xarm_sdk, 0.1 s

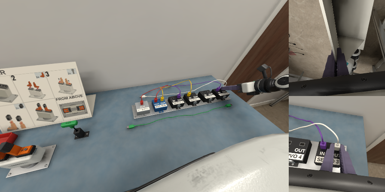R 411 -691 915, 71 -9 -70, -12 -99 0, 15. L 17 617 808, -21 -49 -85, 96 5 -27, 3. Base. Head -20 46. Camera 144 -26 1332, 66 -24 -72, -34 -94 0
right.set_servo_cartesian([411.3, -690.9, 914.6, 179.8, -45.7, -6.7])
right.set_gripper_position(99)
left.set_servo_cartesian([17.1, 617.1, 807.5, -162.4, 27.5, 101.0])
left.set_gripper_position(18)
base.move(0.0, 0.0, 0.0)
head.move(-20.1, 45.8)

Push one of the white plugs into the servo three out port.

right.set_servo_cartesian([411.4, -691.0, 901.7, 180.2, -44.6, -6.8])
right.set_gripper_position(0)
left.set_servo_cartesian([18.0, 616.2, 809.6, -162.3, 27.4, 101.1])
left.set_gripper_position(3)
head.move(-20.0, 45.8)
